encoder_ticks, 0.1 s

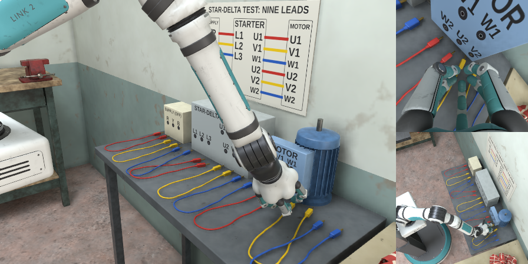R joints 43 51 100 -82 -28 154, 618 -355 50, 67 1 -75, -21 -96 -21, 22, tips 0 -19 146, 19 -6 147, 11 15 147, -11 15 147, -19 -6 147. Torso joints 718. Base. Camera -56 -674 493, 69 63 -35, 68 -74 0
2533,2634,3182,1112,1732,3798,22,0,-19,146,19,-6,147,11,15,147,-11,15,147,-19,-6,147,718,0,0,2048

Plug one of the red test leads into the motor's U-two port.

2530,2649,3172,1127,1733,3784,13,0,-15,146,14,-5,147,8,11,147,-8,11,147,-14,-5,147,718,0,0,2048
